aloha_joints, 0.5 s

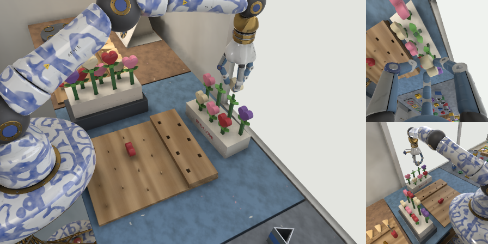R joints -11 59 -41 49 34 82 43, 674 -49 232, 0 0 -100, 48 -87 0, 29, tips 0 -22 147, 19 11 146, -19 11 147. Torso joints 587. Base. Camera 129 -568 792, 40 58 -71, 84 -54 4
[-0.194, 1.022, -0.710, 0.849, 0.592, 1.431, 0.743, 0.20, 0.000, -0.022, 0.147, 0.019, 0.011, 0.146, -0.019, 0.011, 0.147, 0.587, 0.000, 0.000, 0.000]

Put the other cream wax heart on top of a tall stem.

[-0.192, 1.036, -0.703, 0.849, 0.595, 1.423, 0.744, 0.18, 0.000, -0.022, 0.146, 0.016, 0.010, 0.145, -0.018, 0.011, 0.146, 0.587, 0.000, 0.000, 0.000]
